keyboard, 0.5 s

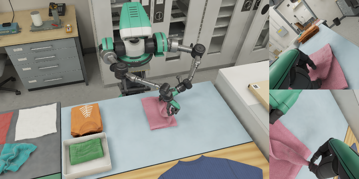R 232 1180 923, -22 92 -33, 95 28 16, 0, tips 15 40 123, 16 55 124, 7 45 64, -10 42 57, -22 41 52. L 204 1245 1111, -37 92 -10, 89 38 24, 15, tips 15 -26 124, 15 -68 125, 7 -43 74, -10 -40 66, -21 -39 60. Base. Camera 2077, 0 71 70, 100 1 0

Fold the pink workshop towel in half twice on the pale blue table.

L> a1 f2 i1 l3 x1
